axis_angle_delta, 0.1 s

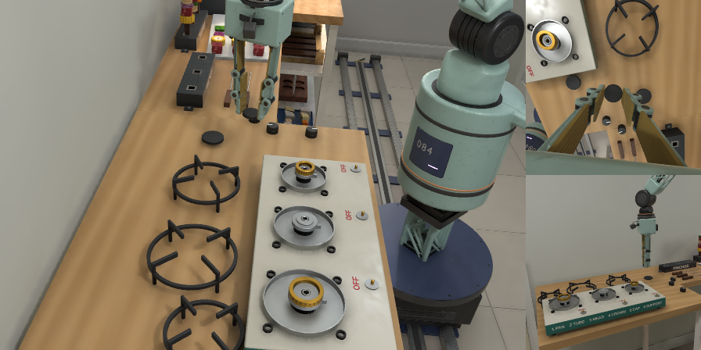R 706 -141 150, 0 -2 -100, 48 -88 2, 39. Base. Camera 1406 683 743, -54 -60 -59, -77 63 7

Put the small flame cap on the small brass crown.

position: 0.1 6.8 -0.1; rotation: 0.45 -0.02 -0.89 2.6; gripper: 3.1
base: 0.0 0.0 0.0
